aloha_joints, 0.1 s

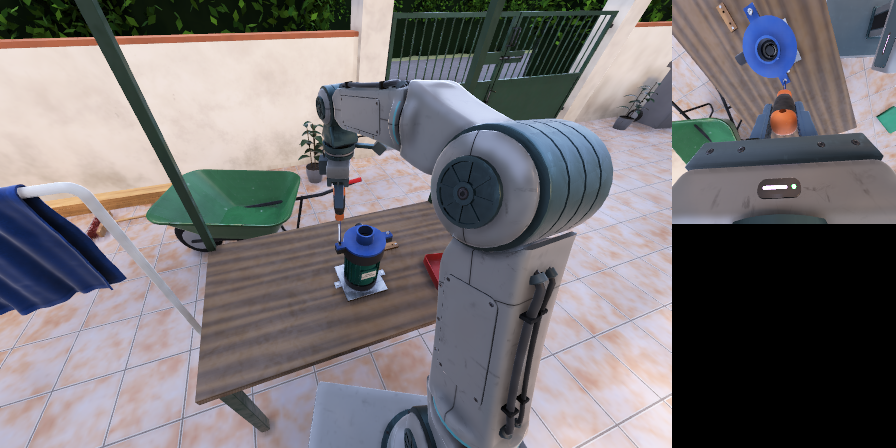R joints -10 16 20 86 -7 78 -62, 504 210 384, 2 -2 -100, -100 -5 -2, 31. Torso joints 473. Base. Head 7 42. Camera 6 160 751, 73 9 -67, 12 -99 0
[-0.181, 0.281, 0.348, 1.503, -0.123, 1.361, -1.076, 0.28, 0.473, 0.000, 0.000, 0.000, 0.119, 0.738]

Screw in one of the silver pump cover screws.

[-0.240, 0.288, 0.266, 1.494, -0.086, 1.368, -0.544, 0.00, 0.473, 0.000, 0.000, 0.000, 0.116, 0.738]
